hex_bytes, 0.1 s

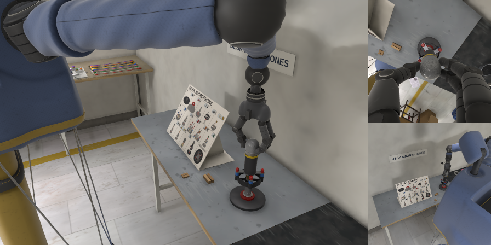R 229 548 890, 1 100 -2, 77 -2 -63, 39, tips 0 -31 176, 15 30 177, -15 30 178. Base. Camera 797, -1 45 89, 100 3 0

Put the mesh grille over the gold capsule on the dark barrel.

8037FB8038027F59D6D7B800800800800800800800800800800800800
